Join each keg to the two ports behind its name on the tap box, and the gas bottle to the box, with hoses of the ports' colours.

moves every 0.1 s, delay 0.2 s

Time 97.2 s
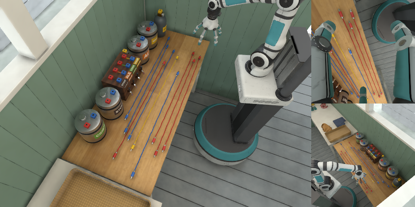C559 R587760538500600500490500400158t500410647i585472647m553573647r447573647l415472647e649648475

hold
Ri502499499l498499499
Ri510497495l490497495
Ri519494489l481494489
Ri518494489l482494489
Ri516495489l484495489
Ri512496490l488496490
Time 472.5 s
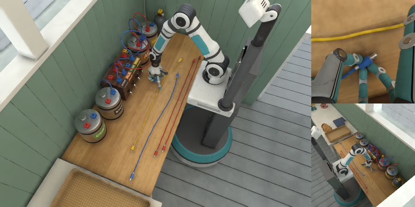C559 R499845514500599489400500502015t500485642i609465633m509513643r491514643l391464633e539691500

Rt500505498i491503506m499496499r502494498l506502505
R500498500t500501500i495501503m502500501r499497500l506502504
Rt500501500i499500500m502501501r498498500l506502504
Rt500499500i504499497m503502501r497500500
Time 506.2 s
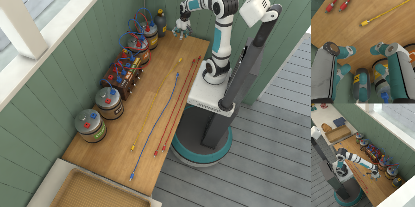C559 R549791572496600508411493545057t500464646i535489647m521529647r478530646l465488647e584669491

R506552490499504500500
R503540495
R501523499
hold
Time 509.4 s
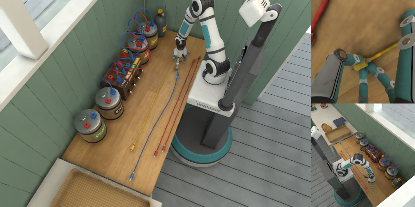C559 R550845563506599508419500559014t500485643i602467638m508513643r492513643l403468642e565689523

Rt500523483i495502503m489480485r510482487l496499497
Rt500526479m488477482r512480484
Rt500527478i494502503m487476481r512479483
Rt500528478i494502504r512479483
Ri493502504m488476481
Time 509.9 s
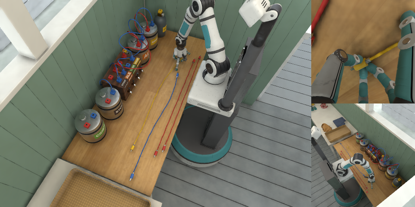C559 R550845563506600508419500559013t500486643i600468639m507512643r492512643l405469643e565689523

hold
hold
Rl492497494
Ri495502503
Rt500527478
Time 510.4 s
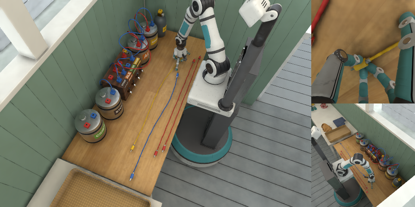C559 R550845563506600508419500559013t500486642i599468640m507512643r492512643l405469643e565689523

Ri496501503l492498494
Rl492498494
Rl492498494
Rl492497494
hold
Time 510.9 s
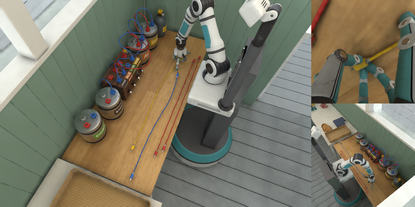C559 R550845563506600508419500559013t500486642i599468640m507512643r492512643l401468641e565689523

hold
R501499500t500515490i498501501m494487491r506489492l499500499
R501498500t500501500i501500500m500499500r500499500l504502503
Rt500499500i501500500m500501500r500501500
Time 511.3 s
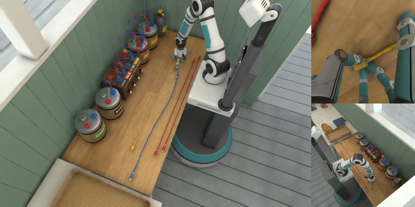C559 R550845563506600508419500559013t500486642i599468640m507512643r492512643l394465635e565689523

Rl503501503
Rm500500499r500500499l503501502
Ri500499500l501500501
Ri499500500m500499499
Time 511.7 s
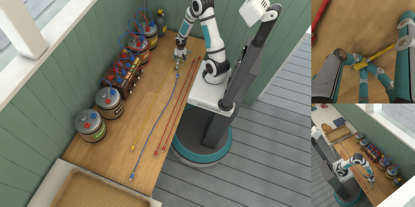C559 R550845563506599508419500559017t500483643i600468640m508514644r492514643l397467638e565689523

Rr500499500l497499498
Rt500502499i501500499m500498500r500498500
R501501500i499500501
R501502500t500502498i498501501r500498499
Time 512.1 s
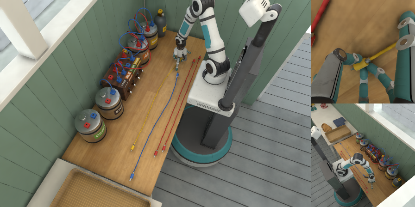C559 R550845563506599508419500559017t500483643i600467640m508514643r492514643l399467639e565689523

R501502500m499498499
R501502500t500503498i497501502
Rm499498499r501498499
hold
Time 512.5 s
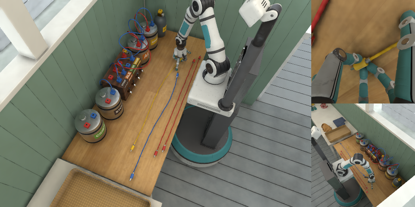C559 R550845563506600508419500559017t500483643i601467639m508514644r491514643l398467638e565689523

Ri496501503m499497499
Rt500503499i495501503
Rt500499501i510497492m501498500r498499501l490497491
Rt500512493i509497493m494489493r505490494l492497493
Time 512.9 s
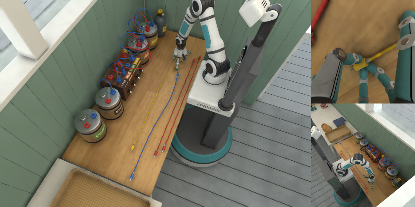C559 R550845563505600507419500559016t500484642i601467639m508514644r492514643l398467638e565689523

Rt500524483i504499497m487480484r512481485l496499497
Rt500527479i498501502m485478481r515479482l502500501
Rt500527479i495502504l504501503
Ri495502504m487478482l505501503
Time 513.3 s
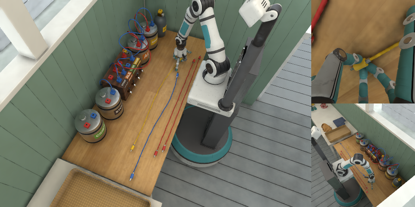C559 R550846563506599508419500559013t500485642i607465634m506512643r493512642l394466635e565689523

Ri495502504r513479483l506502504
R500500500l506502504
Ri496501503l506502504
Rl492498493
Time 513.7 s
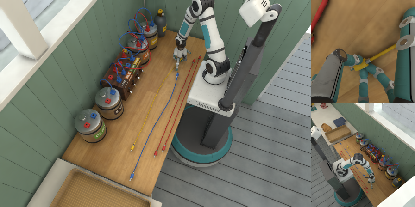C559 R551846563506600508419500559012t500486642i604466637m506512643r493512642l399467639e565689523

Rl490497491
Rl489497491
Rl491497492
hold
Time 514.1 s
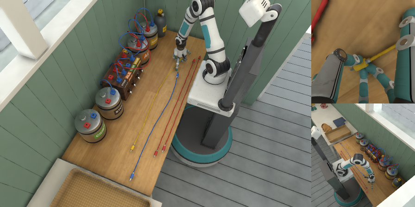C559 R550846563506600508419500559012t500486642i604466637m506512643r493512642l396466635e565689523

hold
hold
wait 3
R501490500
R501479500
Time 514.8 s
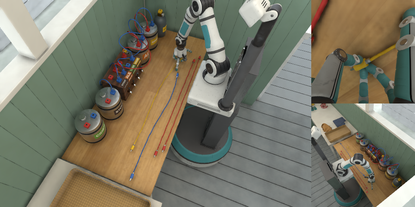C559 R550846563506600508419500559012t500486642i604466637m506512643r493512642l390464630e565689523

R501467500500500503500
R500459498498500505500
R495452490498500506500
R487449478498501506500
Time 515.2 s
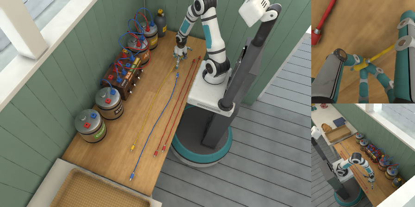C559 R550838563504600508419499559012t500486642i601467640m506512643r493512642l390464630e568684518

R478453461499503504500
R470460447499505503500
R467465440499506502500
R466467439499507502500
